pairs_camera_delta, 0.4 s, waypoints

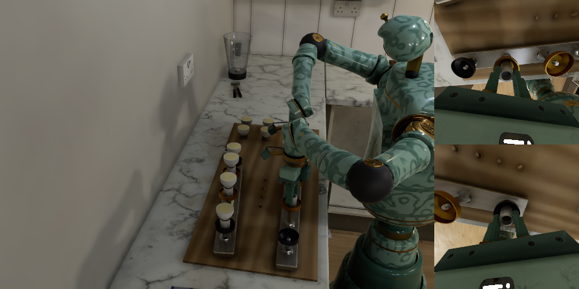R 265 64 1477, 2 86 50, -25 -48 84, 28. L 219 152 1268, 1 86 51, 50 -45 74, 28. Base. Camera 1821, -1 -86 -51

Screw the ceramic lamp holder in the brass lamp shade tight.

R: position x=-1 y=-1 z=-3 rotation rx=+0.8 ry=+42.4 rz=+24.6 grip=-3 | L: position x=+0 y=+0 z=-1 rotation rx=+0.3 ry=+42.1 rz=+24.8 grip=-2 | base forward=+0 left=+0 turn_left=+0.0
